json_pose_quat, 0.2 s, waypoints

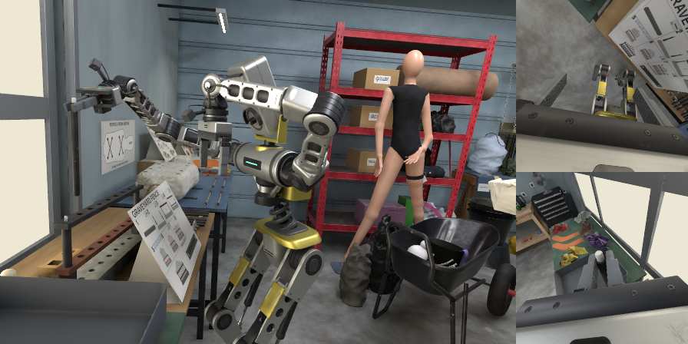R 668 -12 530, 73 59 -34, 62 -78 0, 15. L 357 188 398, 0 0 -100, 0 -100 0, 110. Base. Camera 733 967 541, -55 -82 -17, -83 55 7
{"right": {"position": [0.668, -0.012, 0.530], "rotation": [0.190, -0.774, -0.271, -0.540], "gripper": 0.015}, "left": {"position": [0.357, 0.188, 0.398], "rotation": [0.000, 1.000, 0.000, 0.000], "gripper": 0.110}, "base": [0.000, 0.000, 0.000]}

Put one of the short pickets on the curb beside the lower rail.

{"right": {"position": [0.661, -0.009, 0.488], "rotation": [0.192, -0.773, -0.274, -0.539], "gripper": 0.000}, "left": {"position": [0.357, 0.187, 0.398]}}
